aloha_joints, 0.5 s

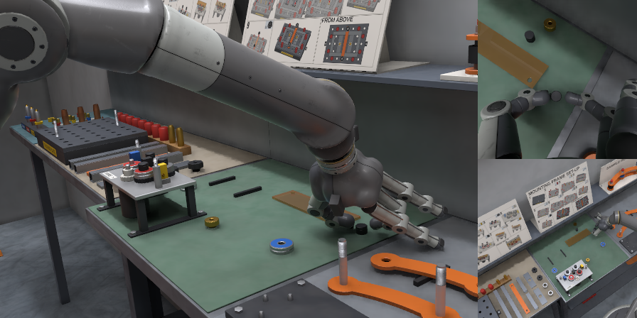R joints 72 39 42 90 -12 39 28, 651 -390 14, 56 4 -83, 16 -99 6, 25, tips 0 -25 157, 30 122 159, 0 23 160, -30 122 159. Torso joints 593. Base. Camera -132 -750 388, 76 60 -27, 60 -80 -9
[1.258, 0.683, 0.739, 1.576, -0.209, 0.686, 0.497, 0.17, 0.000, -0.025, 0.157, 0.030, 0.122, 0.159, 0.000, 0.023, 0.160, -0.030, 0.122, 0.159, 0.593, 0.000, 0.000, 0.000]

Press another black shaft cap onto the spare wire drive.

[1.259, 0.684, 0.739, 1.576, -0.209, 0.687, 0.496, 0.05, 0.000, -0.017, 0.158, 0.030, 0.125, 0.156, 0.000, 0.013, 0.160, -0.030, 0.125, 0.156, 0.593, 0.000, 0.000, 0.000]
